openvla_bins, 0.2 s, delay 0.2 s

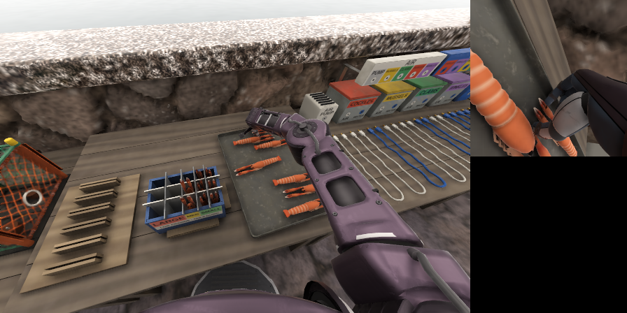R 103 -121 776, 40 47 79, -34 -72 60, 19, tips 13 17 105, 13 60 105, 5 36 62, -8 34 55, -18 33 50. Base. Head -1 50. Camera 523, 0 -64 -77

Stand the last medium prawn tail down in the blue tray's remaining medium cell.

128 128 128 128 128 128 37 128 127 128 128 127 128 128 128 128 128 128 128 128 128 128 128 128 128 128 128
